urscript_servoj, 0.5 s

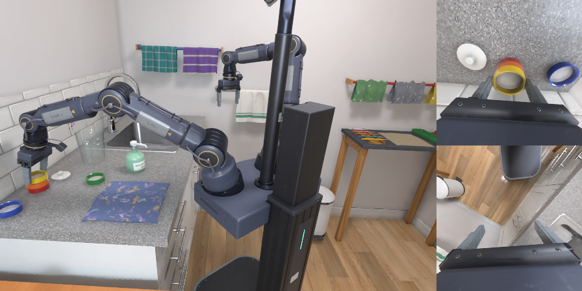R joints -28 15 -12 92 -16 80 20, 428 -169 1155, 0 0 -100, 0 100 0, 110. L joints 44 46 -8 45 -8 59 3, 476 707 971, 16 19 -97, -78 63 -1, 70. Torso joints 562. Base. Camera -564 657 1451, 73 -56 -39, -60 -80 3
servoj([-0.4841, 0.2626, -0.2072, 1.6001, -0.2879, 1.3923, 0.3484]) # right
rq_move(0) # right
servoj([0.7690, 0.8060, -0.1403, 0.7865, -0.1411, 1.0303, 0.0592]) # left
rq_move(93) # left
set_torso([0.562])
set_base([0.000, 0.000, 0.0000])

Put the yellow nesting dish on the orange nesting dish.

servoj([0.7686, 0.8099, -0.1404, 0.7803, -0.1410, 1.0347, 0.0596]) # left
rq_move(52) # left
set_base([0.000, 0.000, -0.0006])
